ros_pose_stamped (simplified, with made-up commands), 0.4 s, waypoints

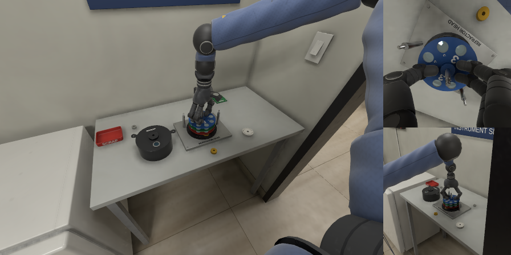R 698 -213 85, -1 0 -100, -62 78 0, 35, tips 0 -29 158, 15 28 160, -15 28 160. Base. Head -13 43. Camera 137 -25 569, 71 -17 -68, -23 -97 0
pose: {position: {x: 0.6980, y: -0.2127, z: 0.0851}, orientation: {x: 0.330, y: -0.944, z: 0.001, w: 0.004}}
gripper: {position: 0.0347}
thumb: {thumb_x: 0.0000, thumb_y: -0.0295, thumb_z: 0.1582}
index: {index_x: 0.0152, index_y: 0.0278, index_z: 0.1598}
middle: {middle_x: -0.0152, middle_y: 0.0277, middle_z: 0.1597}
base: {forward: 0.0000, left: 0.0000, turn_left: 0.000}
head: {pan: -0.235, tilt: 0.742}

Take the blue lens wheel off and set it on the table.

pose: {position: {x: 0.6983, y: -0.2124, z: 0.0847}, orientation: {x: 0.330, y: -0.944, z: 0.001, w: 0.004}}
gripper: {position: 0.0238}
thumb: {thumb_x: 0.0000, thumb_y: -0.0265, thumb_z: 0.1582}
index: {index_x: 0.0152, index_y: 0.0197, index_z: 0.1597}
middle: {middle_x: -0.0152, middle_y: 0.0212, middle_z: 0.1596}
base: {forward: 0.0000, left: 0.0001, turn_left: 0.000}
